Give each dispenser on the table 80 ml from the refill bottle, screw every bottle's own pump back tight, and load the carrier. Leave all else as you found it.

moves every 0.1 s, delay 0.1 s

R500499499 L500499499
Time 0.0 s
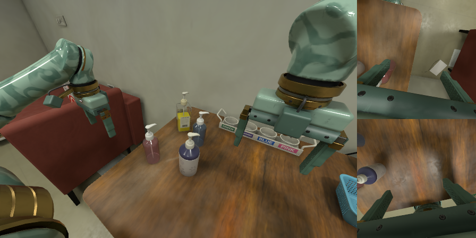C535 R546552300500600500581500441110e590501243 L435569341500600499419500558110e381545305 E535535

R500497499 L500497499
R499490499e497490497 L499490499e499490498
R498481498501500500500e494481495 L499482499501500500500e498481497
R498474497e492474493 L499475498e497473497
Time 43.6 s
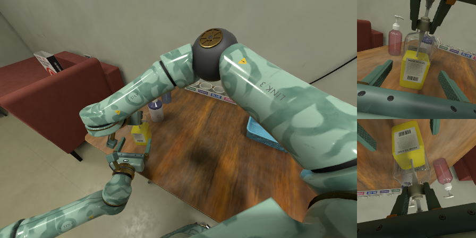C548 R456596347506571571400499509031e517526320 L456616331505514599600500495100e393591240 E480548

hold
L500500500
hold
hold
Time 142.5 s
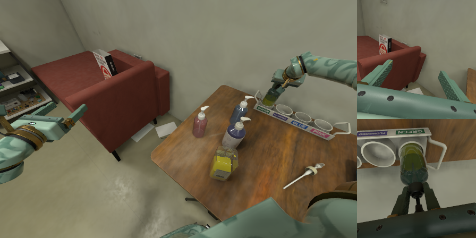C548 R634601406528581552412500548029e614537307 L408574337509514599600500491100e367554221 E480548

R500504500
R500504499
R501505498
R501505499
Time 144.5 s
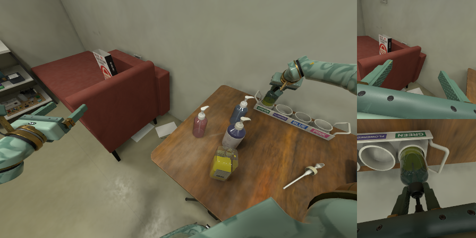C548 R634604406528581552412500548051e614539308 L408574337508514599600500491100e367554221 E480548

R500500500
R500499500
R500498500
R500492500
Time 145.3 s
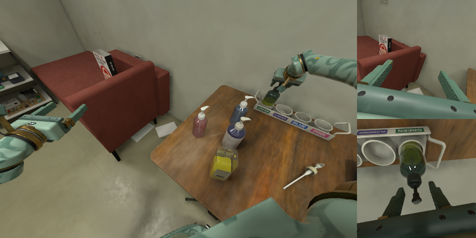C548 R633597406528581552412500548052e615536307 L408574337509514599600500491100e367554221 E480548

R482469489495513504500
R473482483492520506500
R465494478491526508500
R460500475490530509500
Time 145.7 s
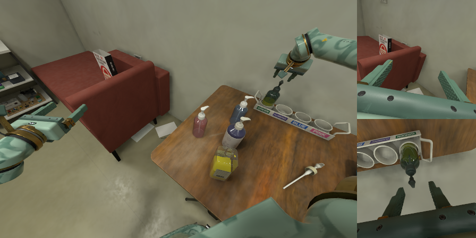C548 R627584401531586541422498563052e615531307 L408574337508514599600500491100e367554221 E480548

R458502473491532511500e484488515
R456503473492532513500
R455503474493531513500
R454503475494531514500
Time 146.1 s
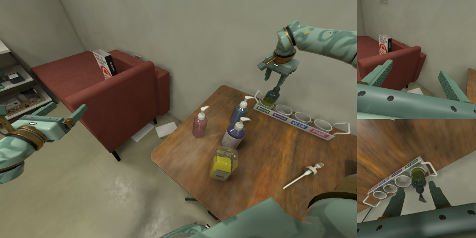C548 R607585390528595514461498592052e609527312 L408575337509514599600500491100e368554221 E480548

R454503476496531514500
R455503476498531514500
R457503477499529514500
R462502481500525513500
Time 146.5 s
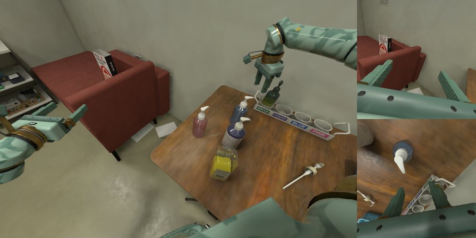C548 R589586380512599501504498600052e609528312 L408575337509514599600500491100e368554221 E480548

R472502487500519509500
R482501492500512506500
R492500495
hold
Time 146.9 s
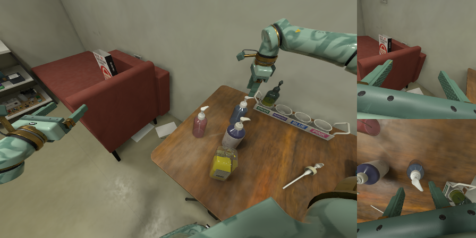C548 R578587375500600500528499596052e611529310 L408575337509514599600500491100e368554221 E480548

hold
R500500500
R500500500500501500504
R500504500
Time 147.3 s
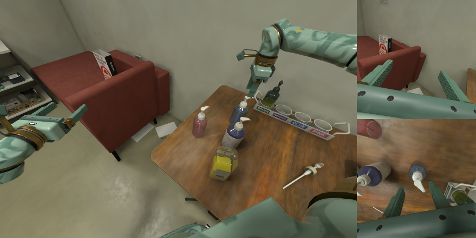C548 R578587375500600500528500596053e611530310 L408575337508514599600500491100e368554221 E480548

R500511500500503500500
R500522501500505500500
R501534501500507501500
R501538501500506501500
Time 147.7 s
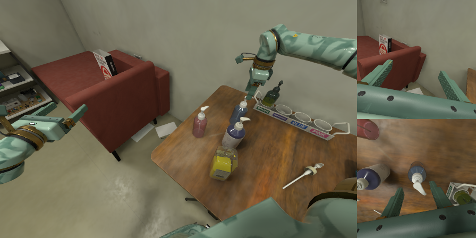C548 R578592376500600500532500595056e611531311 L408575337508514599600500491100e368554221 E480548

R501536500500504500500e497510504
R500525500500502500500e497505503
R500514500
R500507499
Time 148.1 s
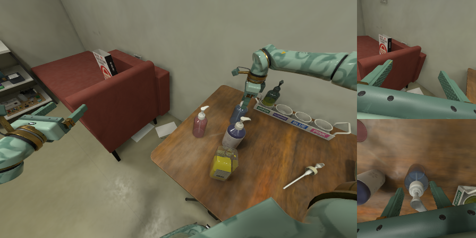C548 R578605376500600499538501593056e610535312 L408574337508514599600500491100e368554221 E480548

hold
hold
R500499500500500500468
hold
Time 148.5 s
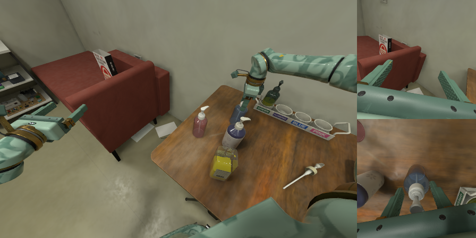C548 R578608376500600500538501593056e609536312 L408574337508514599600500491100e368554221 E480548

hold
hold
hold
R500499500500500500494
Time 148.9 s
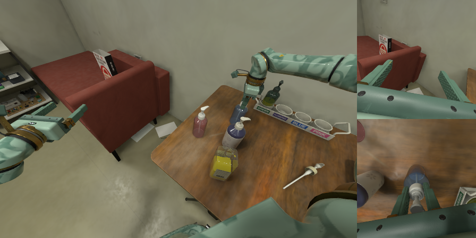C548 R578607376500600500538501592029e609536312 L408574337509514599600500491100e368554221 E480548

hold
hold
R500500499
R500499499
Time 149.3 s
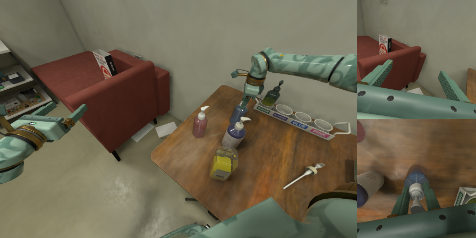C548 R578607376500600499538501592029e609536312 L408574337509514599600500491100e368554221 E480548

R500492499501501500500
R500483499501503500500
R500469500500509500500
R499457500500515499500
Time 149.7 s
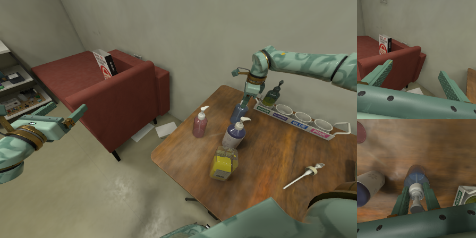C548 R578603376500600500541500591029e610534311 L408574337509514599600500491100e367554221 E480548

R499450500500521499500
R500451499500523500500
R500461499500520500500
R500473500500514500500
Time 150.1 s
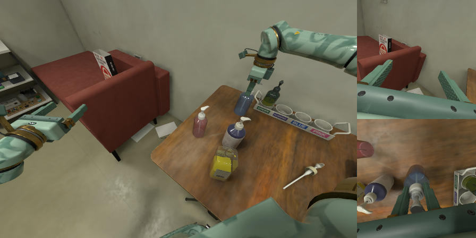C548 R578586376500600501563500578029e611529310 L408574337509514599600500491100e368554221 E480548

R500486500499508500500
hold
hold
hold
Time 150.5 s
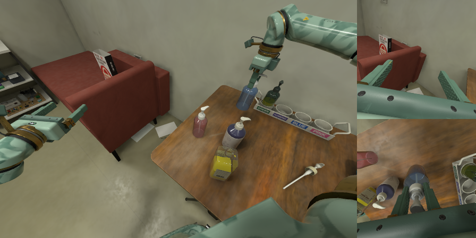C548 R578578376500600500573500569029e610527310 L408574337508514599600500491100e368554221 E480548

R500499500 B499499500
B496497498
B489493495
R501499498501500500500 B482487492
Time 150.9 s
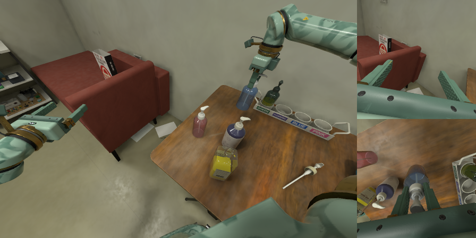C548 R578578376500600500573500569029e612527309 L408575337509514599600500491100e369554221 E480548

B475482489
R502499499 B469478486
B464475484
B460472482
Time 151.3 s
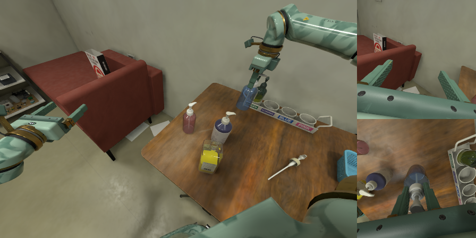C548 R578578376500600501573500569029e611527310 L408574337509514599600500491100e368554221 E480548

B457470481
B454468480
B453468479
B453468479
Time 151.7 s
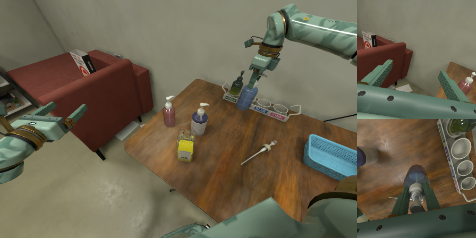C548 R578578376500600501573500569029e614527308 L408574337509514599600500491100e370554220 E480548

B455469480
B457470481
B461473483
B465475484
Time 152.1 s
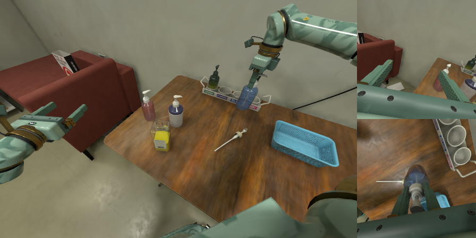C548 R578578376500600501573500569029e610527310 L408574337508514599600500491100e367554221 E480548

B471479487
B477484490
R499500500 B484489493
B492494496
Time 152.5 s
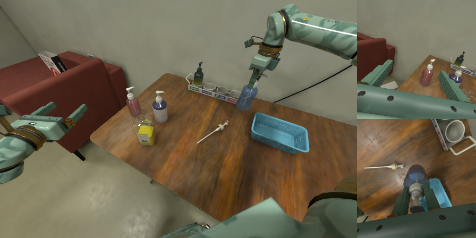C548 R578578376500600501573500569029e611527310 L408574337508514599600500492100e368554221 E480548

hold
hold
hold
hold
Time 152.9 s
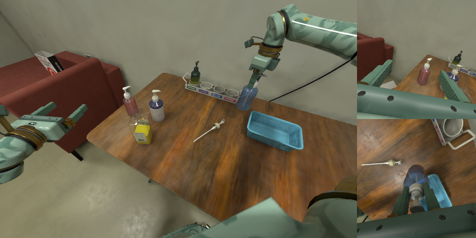C548 R578578376500600500573500569029e611527310 L408574337508514599600500492100e368554221 E480548

hold
hold
hold
hold
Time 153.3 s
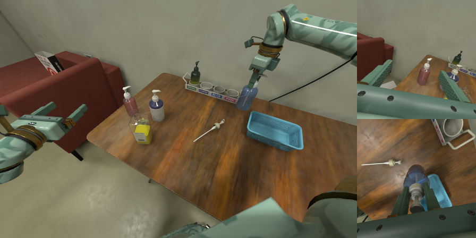C548 R578578376500600501573500569029e611527310 L408574337508514599600500491100e368554221 E480548

hold
hold
hold
hold
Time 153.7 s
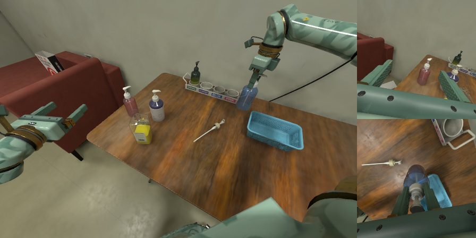C548 R578578376500600501573500569029e611527310 L408574337508514599600500491100e368554221 E480548

hold
hold
hold
hold
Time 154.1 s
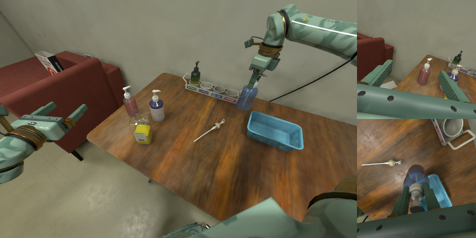C548 R578578376500600501573500569029e611527310 L408574337509514599600500491100e367554221 E480548

R493500497500498500500 L506503498500500500504
R484502493500496500500 L513508497
R470504488500494500500 L524517495
R459506484500492500500 L534523493
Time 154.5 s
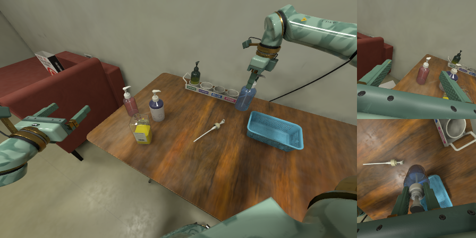C548 R574579374500600501570499571029e610527311 L411577336508514599600500492104e368557223 E480548

R451507482500489500500 L542527491
R447508480500488501500 L545529490
R446508479499488501500 L546530490
R447507479499488501500 L545530491
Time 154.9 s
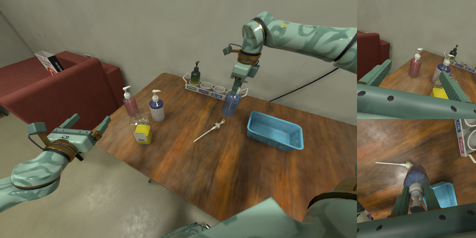C548 R553582366500600501558499581029e604528316 L429588333508514599600500492104e374569230 E480548

R446508479500488501500e474496517 L547529492
R446508479500488501500e472498517 L548527493
R446507480500488500500e467499518 L549524493
R446508480500488500500 L550523494
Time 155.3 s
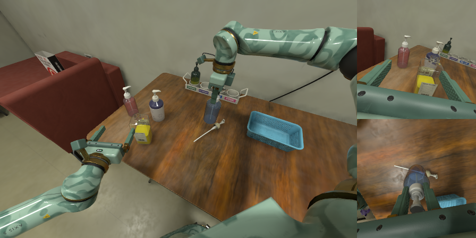C548 R533585359500600501545499589029e596527321 L446599330508514599600500492104e382581236 E480548

R446508480500488501500 L550522496e537530517
R447509479499488501500 L551522496e540528516
R449512481500489501500 L551521497e542526514
R453518482500489501500 L551522498e544524512
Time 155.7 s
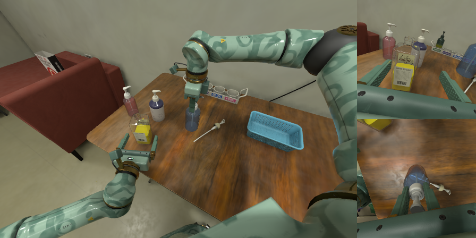C548 R511589350500600500529500596029e580528328 L467608328508514599600500492104e398594243 E480548

R461525486500490501500 L549519502
R472531490500491501500 L545516506
R484531494 L534512506
R493525497500497500500 L522508504
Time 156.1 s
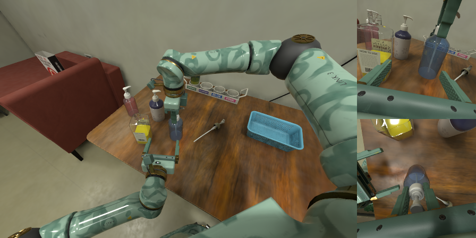C548 R493601344500600500514500599029e564535332 L489617330508514599600500492104e419603248 E480548

R498515499 L510504502
R499508499
hold
hold
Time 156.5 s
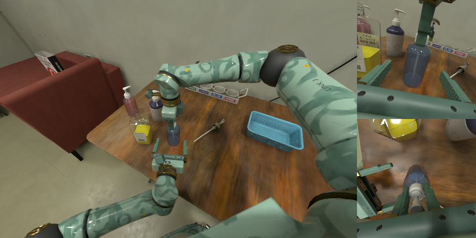C548 R492607343500600500512500599029e562538332 L493619331508514599600500492104e422604249 E480548

R501499500
hold
hold
hold
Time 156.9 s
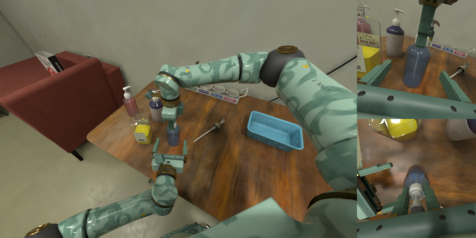C548 R492607343500600500512500599029e562538332 L493619331509514599600500491104e422604249 E480548

L501500504
L501501510
L502502518
L503503524501500500479
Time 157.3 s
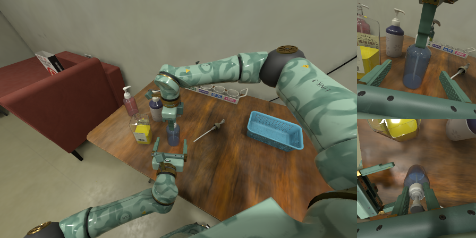C548 R492607344500600500512500599029e562538332 L493619334509514599600500491104e423603251 E480548

L503504527
L503503527
L502502521
L501502514
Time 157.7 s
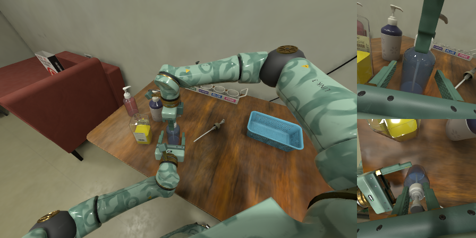C548 R492607344500600500512500599029e562538332 L494621344508513599600500492083e427601256 E480548

hold
hold
L500499500
hold
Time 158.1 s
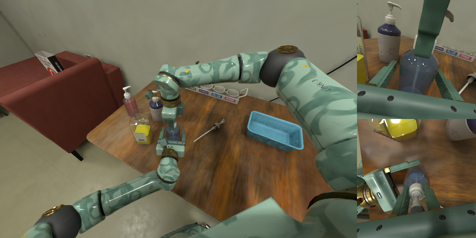C548 R492607344500600500512500599029e562538332 L494622347508513599600500492083e428600258 E480548

hold
L500499499500500500474
hold
hold
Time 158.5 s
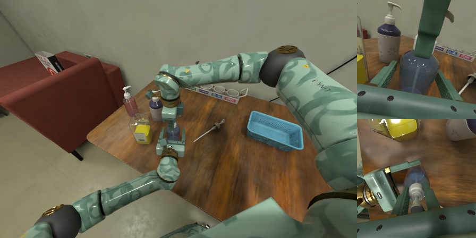C548 R492607344500600500512500599029e563538332 L494621348508513599600500491062e428600258 E480548

hold
hold
L500500499500500500495
hold
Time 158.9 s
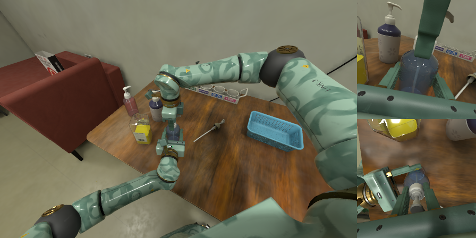C548 R492607343500600500512500599029e563538332 L494621348508513599600500491062e428600258 E480548

hold
R500499500500479501500
R500499500500457501500
R500498498500445500500
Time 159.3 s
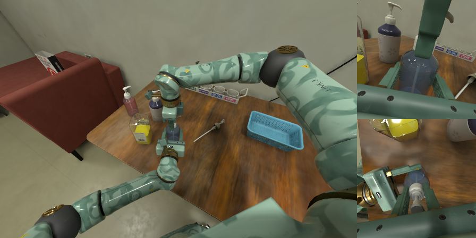C548 R492607344500600500504500600030e563538332 L494621347507513599600500492061e429600258 E480548

R500499499500443500500
R500499499500444500500
R500499499500445500500
R500499499500446500500
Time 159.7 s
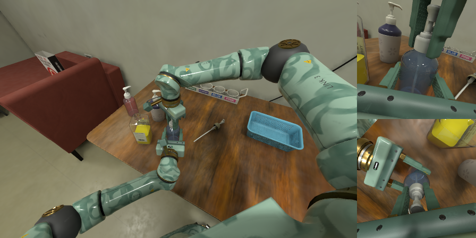C548 R492607344500600500431500573029e562534332 L494621347508513599600499492061e428600258 E480548

R500499499500446500500
R499499500500446500500
R499499500500446500500
R499499500499446500500
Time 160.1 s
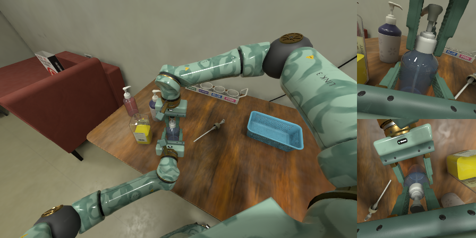C548 R492607343500600500400500503029e561531332 L494621347508513599600499492061e428600258 E480548

R499499500500446500500
R499499499500446500500
R499499499500446500500
R499499499500446500500
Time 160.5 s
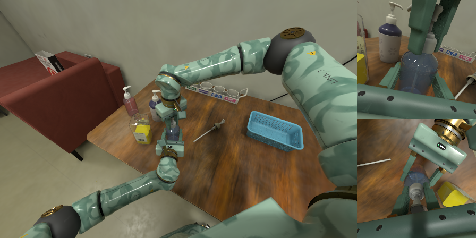C548 R493607344500600500434500425029e560528331 L494621347508513599600498492061e428600258 E480548

R499499499500446500500
R499499499500446500500
R499499499500446500500
R498499499500446500500
